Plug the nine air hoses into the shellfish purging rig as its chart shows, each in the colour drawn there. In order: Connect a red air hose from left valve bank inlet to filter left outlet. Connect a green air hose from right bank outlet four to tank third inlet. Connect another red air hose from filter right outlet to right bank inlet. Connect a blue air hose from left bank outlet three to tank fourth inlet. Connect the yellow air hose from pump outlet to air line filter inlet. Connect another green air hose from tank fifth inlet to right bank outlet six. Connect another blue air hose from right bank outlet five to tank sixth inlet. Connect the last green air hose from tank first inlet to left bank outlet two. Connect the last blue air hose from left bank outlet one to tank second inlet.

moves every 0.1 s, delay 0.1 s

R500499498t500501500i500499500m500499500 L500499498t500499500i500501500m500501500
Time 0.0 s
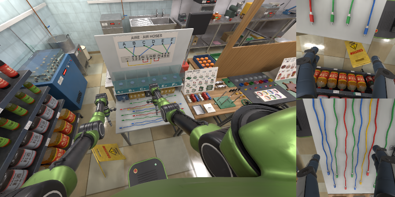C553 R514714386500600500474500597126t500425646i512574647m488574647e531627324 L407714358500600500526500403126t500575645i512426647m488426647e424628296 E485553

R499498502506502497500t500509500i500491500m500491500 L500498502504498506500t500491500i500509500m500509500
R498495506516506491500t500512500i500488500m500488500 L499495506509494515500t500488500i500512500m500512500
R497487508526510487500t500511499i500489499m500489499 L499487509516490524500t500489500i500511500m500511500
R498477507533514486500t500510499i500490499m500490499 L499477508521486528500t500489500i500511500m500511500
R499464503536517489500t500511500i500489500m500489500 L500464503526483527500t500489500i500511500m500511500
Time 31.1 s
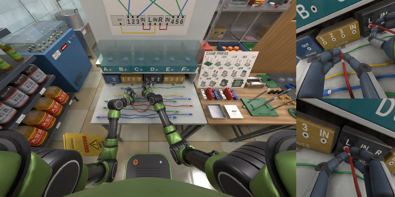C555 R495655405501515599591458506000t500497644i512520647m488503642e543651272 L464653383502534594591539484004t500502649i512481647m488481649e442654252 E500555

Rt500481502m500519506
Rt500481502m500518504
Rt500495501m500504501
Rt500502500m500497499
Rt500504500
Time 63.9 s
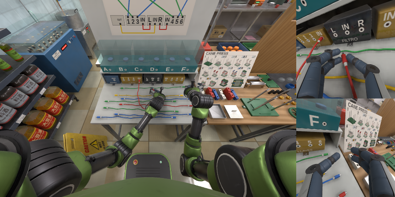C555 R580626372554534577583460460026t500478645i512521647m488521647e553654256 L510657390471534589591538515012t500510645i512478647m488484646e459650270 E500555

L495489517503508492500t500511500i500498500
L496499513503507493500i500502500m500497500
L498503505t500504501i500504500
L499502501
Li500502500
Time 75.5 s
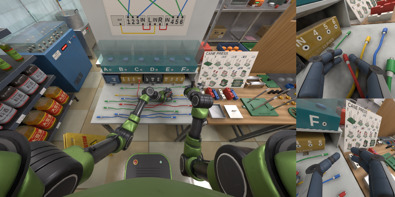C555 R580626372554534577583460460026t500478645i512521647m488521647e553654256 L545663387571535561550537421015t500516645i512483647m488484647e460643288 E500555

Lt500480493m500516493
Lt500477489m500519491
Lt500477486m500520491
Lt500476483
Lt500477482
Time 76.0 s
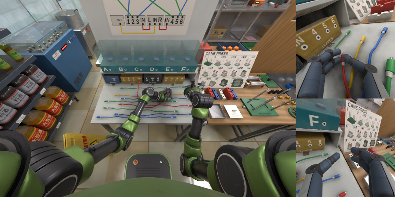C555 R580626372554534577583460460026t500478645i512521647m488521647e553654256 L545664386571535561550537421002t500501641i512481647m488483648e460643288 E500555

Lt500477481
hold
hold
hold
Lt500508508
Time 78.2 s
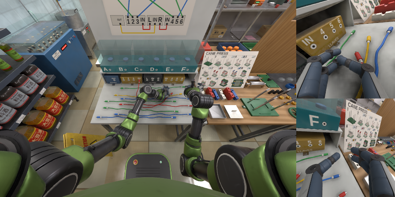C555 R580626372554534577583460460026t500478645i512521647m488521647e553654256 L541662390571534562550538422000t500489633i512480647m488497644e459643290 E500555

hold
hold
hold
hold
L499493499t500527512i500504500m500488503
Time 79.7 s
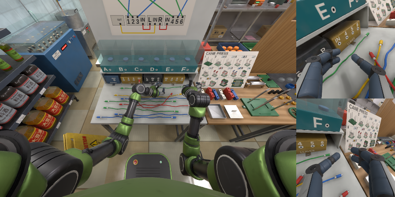C555 R576625373556534576581460458026t500478645i512521647m488521647e553654257 L523647390555535575566537434027t500523646i512479647m488479647e453647281 E500555

R485503505499503499500 L458482498500477500500
R484504506499503499500 L457482497499477500500
R482505507499503499500 L455483497499476500500
R482507507499503499500 L454483498499476500500
R483508507499502499500 L453483498500476500500
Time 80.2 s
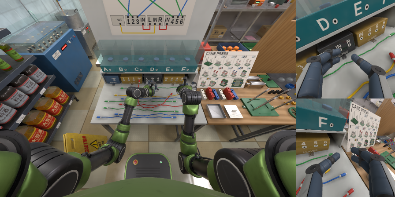C555 R570626376560535572579458455026t500478645i512521647m488521647e552653260 L505640389527536589584536460026t500523646i512479647m488479647e450651273 E500555

R483509506499502499500 L452483498500476500500
R483510506499502499500 L452484498500476500500
R484510506499503498500 L452484499500476499500
R485511506 L451485499499476499500
R485511507499503499500 L451486499499476500500
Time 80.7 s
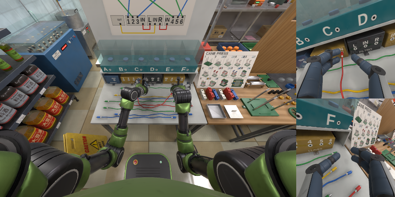C555 R563631379563535570576455453026t500478645i512521647m488521647e550653262 L484633389495537593593536491026t500522646i512479647m488479647e448652269 E500555

R485512506 L451487499499476500500
R485512506499503499500 L452488499499476500500
R486513505 L452489499499476500500
R487514505499502499500 L454489499499476500500
R487515505499502499500 L455490500500476500500
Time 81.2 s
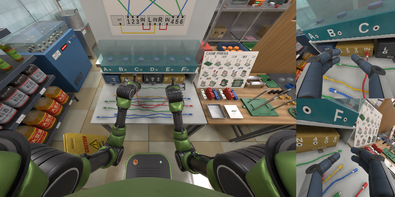C555 R557636382566534566574453451026t500478645i512521647m488521647e549653264 L462628389464539585591535523026t500522646i512479647m488479647e448651270 E500555

R488515505499503499500 L456492500500476500500
R488515504 L456494500499476500500
R490515503499502499500 L458495501499476500500
R491516503499502499500 L460496501499477500500
R492516502499502499500 L463498501499477500500
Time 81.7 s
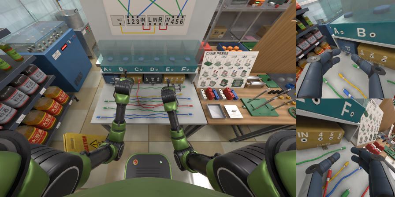C555 R551643384569534563571451449026t500478645i512521647m488521647e547653265 L441625389435540564576535555026t500522646i512479647m488479647e449649277 E500555

R493515502500502499500 L464500501499476500500
R494514501500502499500 L467502501499476500500
R495513501 L469504501499476500500
R496511500499501500500 L472506502500477500500
R497509500499501500500 L475508502500477500500
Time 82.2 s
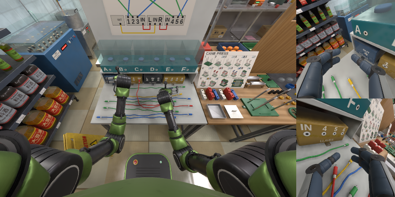C555 R549649385571534561569450447026t500478645i512521647m488521647e547652265 L427626389418541540555536575026t500522646i512479647m488479647e449647284 E500555

R498508500 L479510502499478500500
R498507500500501500500 L483510501499479500500
R498505499 L487508501499483500500
R499503499500501499500 L491506500500488500500
L495503500500493500500
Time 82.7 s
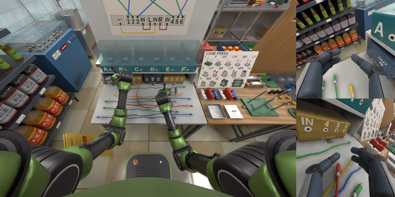C555 R548653385572534560568450447026t500478645i512521647m488521647e546652265 L418630390410541512529537588026t500522646i512479647m488479647e450642293 E500555

R500500499
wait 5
L501499499
hold
hold
R497502495501499503500t500501500i500498500m500499500
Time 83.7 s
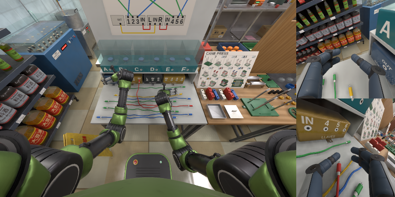C555 R548653385573534560567449446026t500478645i512521647m488521647e546652265 L416631390409541507523537590026t500522646i512479647m488479647e450641294 E500555

R494505491502498505500t500508497i500493497m500494498
R490509485503496509500t500503500i500496500m500497500
R489511483504495511500t500506498i500494498m500495498 L500499499
R490513484504495510500t500515494i500488496m500488496
R492513488503496507500t500502500i500498500m500498500
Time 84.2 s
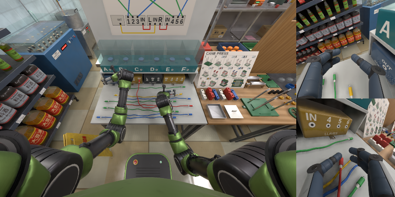C555 R545656381568538563573457448017t500483644i512516646m488517646e548653259 L417631390409541507523537590026t500522646i512479647m488479647e450641294 E500555

R495514493502498504500t500507497i500494498m500494498
R498514497t500491504i500507503m500506503
R503512502
R507508507
R508506508
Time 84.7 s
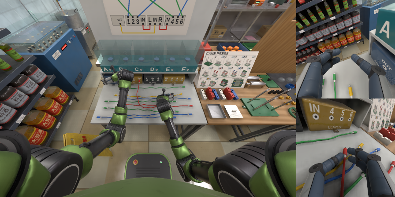C555 R543662379563541566578463449012t500485644i512514646m488514646e550654254 L417631390409541507523537590026t500522646i512479647m488479647e450641295 E500555

R507505508
hold
R503504502t500498501
hold
Rt500496502
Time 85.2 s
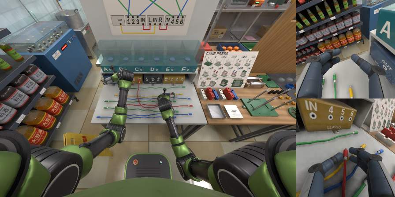C555 R545663382563540567578464449014t500485644i512516647m488516647e550654256 L417631390409541507523537590026t500522646i512479647m488479647e450641295 E500555

hold
R502503500t500495502
R503501501t500494502
R504499503
R505501504t500493503
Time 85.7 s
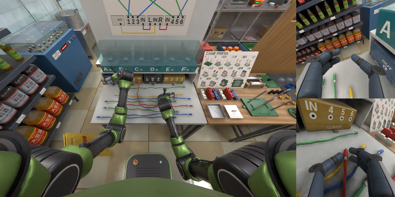C555 R545663382563540567578464449014t500485645i512516647m488516647e550654256 L417631390409541507523537590026t500522646i512479647m488479647e450641295 E500555

R504504504
R503505502t500494502
hold
hold
hold
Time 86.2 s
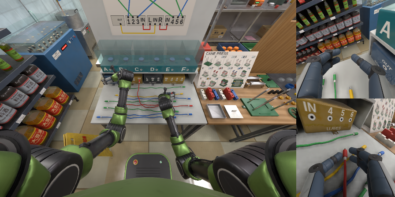C555 R546663384563540567578464449016t500483646i512516647m488516647e550654257 L417631390409541507523537590026t500522646i512479647m488479647e450641295 E500555

Rt500501500i500503500m500492500
Rt500512498m500483494
Rt500520493
hold
Rt500514494m500481491
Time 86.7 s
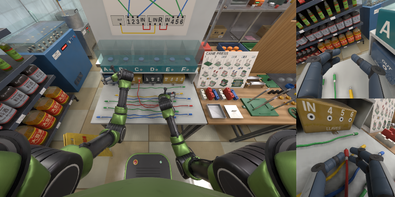C555 R546663384563540567578463449008t500491644i512519647m488514647e550654257 L417631390409541507523537590026t500522646i512479647m488479647e450641295 E500555

Rt500512495
Rt500511495
Rm500479491
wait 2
R500497499
R499492500
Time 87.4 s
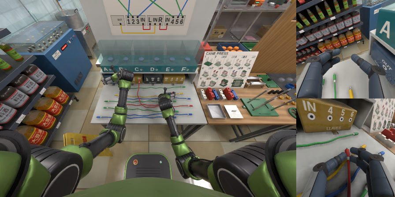C555 R546663384563540567578463449006t500494644i512519647m488515646e550654257 L417631390409541507523537590026t500522646i512479647m488479647e450641295 E500555

R495487502
R492485505
R489492506
R489501506
R492509504
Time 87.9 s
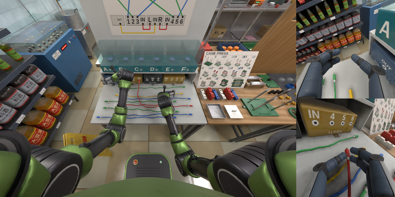C555 R544660385563541566578463449006t500494644i512519647m488515647e548653260 L416631390409541507523537590026t500522646i512479647m488479647e450641295 E500555

R496511502
R499509500
hold
hold
R500500499
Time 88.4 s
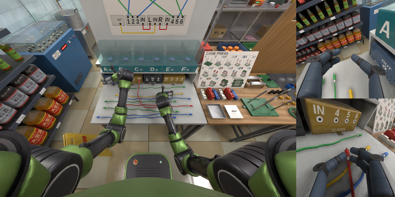C555 R542663386563541566578463449006t500494644i512519647m488515647e548653260 L417631390409541507523537590026t500522646i512479647m488479647e450641295 E500555

hold
hold
Rt500492501i500497500m500502500
R500501499t500485502
Rt500485502
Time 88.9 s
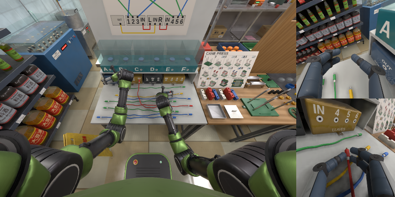C555 R542663386563541566578463449008t500492644i512519647m488515647e548653261 L417631390409541507523537590026t500522646i512479647m488479647e450641295 E500555

R500502499t500491501m500502500
R500504499t500495501m500502500
Rm500501500
hold
hold
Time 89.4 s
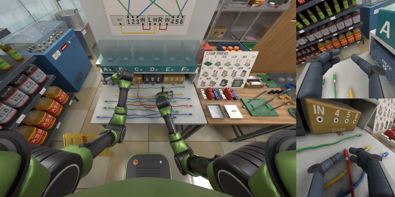C555 R542663387563540567578464449016t500483644i512516647m488517646e548653261 L417631390409541507523537590026t500522646i512479647m488479647e450641295 E500555

Rt500495502
Rm500499500
hold
Rt500494503
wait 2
R501501500t500493502m500499500
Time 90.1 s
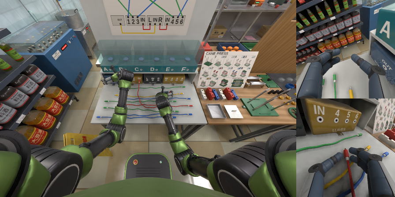C555 R542663387563540567578464449016t500484645i512516647m488517647e548653261 L417631390409541507523537590026t500522646i512479647m488479647e450641295 E500555

R502499501
R503498503t500492502
R503499504
R503502504
R502505502t500496501
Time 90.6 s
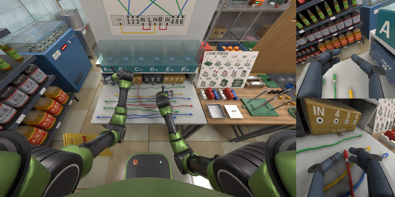C555 R542663387563540566578463449019t500480646i512516647m488516646e548653261 L417631390409541507523537590026t500522646i512479647m488479647e450641295 E500555

R502506501
Rt500497501
R502505500
hold
hold
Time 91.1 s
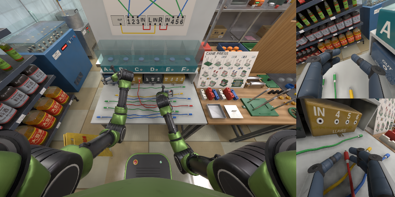C555 R543663388563540567578464449018t500482646i512516647m488516647e548653262 L417631390409541507523537590026t500522646i512479647m488479647e450641295 E500555

Rt500501500i500503500m500490499
Rt500512498m500483494
Rt500521494m500482493
Rm500482491
R501503499499500500500m500482491
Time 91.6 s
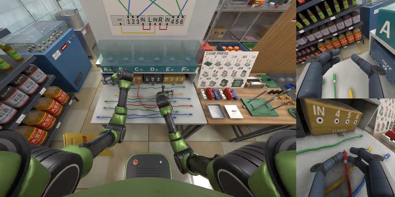C555 R543663388563540567578464449010t500488645i512519647m488510645e548653262 L417631390409541507523537590026t500522646i512479647m488479647e450641295 E500555

hold
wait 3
R501495498
R500488498
R500478497500497500500
R498470496500493500500
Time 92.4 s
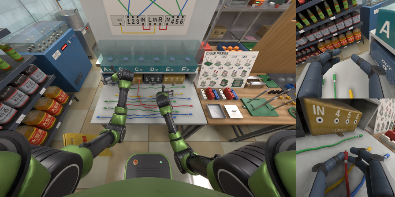C555 R543663388563541566578463449009t500489646i512519647m488510645e548653262 L417631390409541507523537590026t500522646i512479647m488479647e450641295 E500555

R498464494500489500500
R498460494500486500500
R498464495501486500500
R499473496501489500500
R499485497500493500500
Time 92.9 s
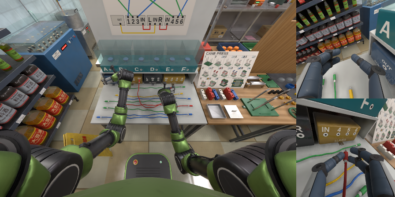C555 R542648386552541575585463462009t500489646i512519647m488510645e549653261 L417631390409541507523537590026t500522646i512479647m488479647e450641295 E500555

R500493498500497500500
hold
hold
hold
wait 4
R492500499500498500500
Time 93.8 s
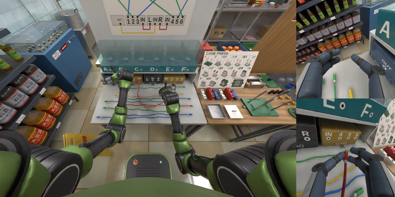C555 R541645386547541578587463467009t500489646i512519647m488510645e549653261 L417631390409541507523537590026t500522646i512479647m488479647e450641295 E500555

R481500499500494500500
R464501499500490499500
R451501499500487499500
R440503500500486499500
R435504502500485499500
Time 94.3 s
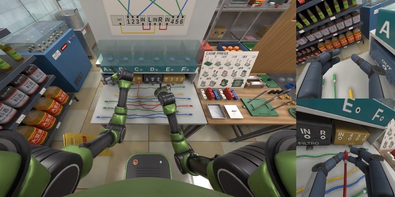C555 R529645386539540583590462477009t500489646i512519647m488510645e548653261 L416631390409541507523537590026t500522646i512479647m488479647e450641295 E500555

R434507507500484499500
R436509512500484500500
R442512521500485500500
R451514527500486500500
R466512531
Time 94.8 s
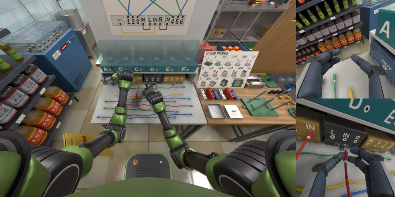C555 R502649392520540589592461497009t500489646i512519647m488510645e543652268 L417631390409541507523537590026t500522646i512479647m488479647e450641295 E500555

R479509530500495500500
R491504527
R497501522
R500499514
hold
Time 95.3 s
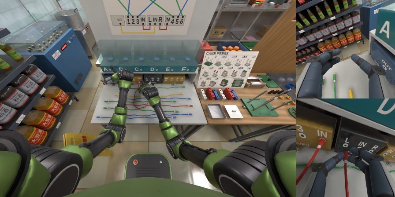C555 R494652403515540590592461502009t500489646i512519647m488510645e538648278 L417631390409541507523537590026t500522646i512479647m488479647e450641294 E500555

hold
hold
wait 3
R501499501500499502500
R501500502500499504500
R502500504500499507500
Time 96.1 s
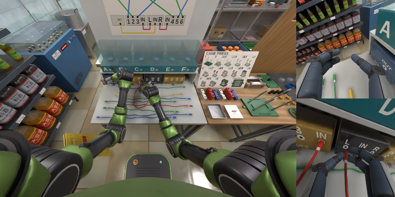C555 R494652405514540591592462503009t500489646i512519647m488510645e538647279 L417631390409541507523537590026t500522646i512479647m488479647e450641294 E500555

R502501505500499508500
R502500505500498508500
R502500505500499507500
R502499505500499510500
R502499505500500510500
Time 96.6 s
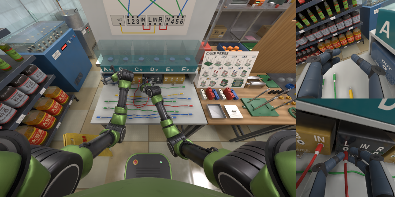C555 R494653407508542591596472505009t500489646i512519647m488510645e539647280 L417631390409541507523537590026t500522646i512479647m488479647e450641294 E500555

R501499505501500498500
R498500504501500481500
R497501504500500468500
R497501504500500467500
R500499504500500486500
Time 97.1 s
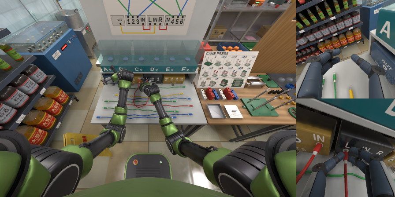C555 R494653409514539591590457505008t500489646i512519647m488510645e537646283 L417631390409541507523537590026t500522646i512479647m488479647e450641295 E500555

R503499504500500510500
R506498504500500529500
R506498504500500533500
R504499504501500514500
R501500504501500489500
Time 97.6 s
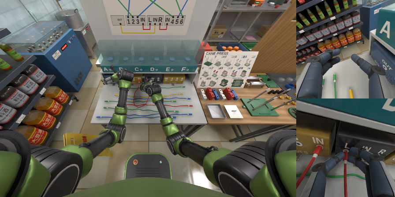C555 R495653410506542591596474505008t500489646i512519647m488510645e538647283 L417631390409541507523537590026t500522646i512479647m488479647e450641295 E500555

R498500504501500471500
R497500504500501469500
R500499503500501487500
R503498503500501508500
R504498501501500515500
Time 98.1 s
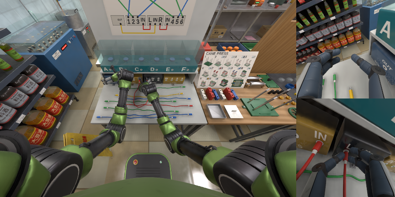C555 R494653410517539591586450505008t500489645i512519647m488510645e535645285 L417631390409541507523537590026t500522646i512479647m488479647e450641295 E500555

R504498500501500511500
R502499500
hold
R501499500
hold
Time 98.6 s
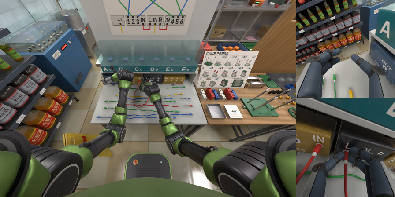C555 R494653409512540591592461505008t500489646i512519647m488510645e537646283 L417631390409541507523537590026t500522646i512479647m488479647e450641295 E500555

hold
Rt500507497m500490496
R501499499t500501500m500499500
Rt500499500i500502500m500501500
Rt500497500i500503500m500502500
R501500498502499500500i500502500m500502500
R501501496505498499500i500499500
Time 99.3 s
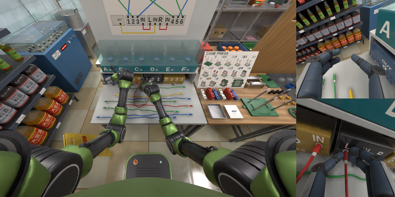C555 R494653409512540591592461505013t500487646i512521647m488512646e537646283 L417631390409541507523537590026t500522646i512479647m488479647e450641295 E500555

R501502494510496499500i500496500
R501502492513494499500i500496500m500500499
R501503491515492500500t500498500i500497500
R502503491516492499500t500497500m500501501
R502503492513494499500
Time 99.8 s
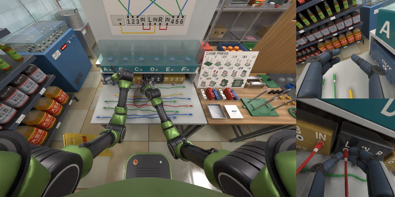C555 R495653407506527596591460506014t500485646i512518647m488513645e540649277 L417631390409541507523537590026t500522646i512479647m488479647e450641294 E500555

R502502494510496499500m500501501
Rm500501500
R500500498503499500500m500501500
hold
R500499499m500501501
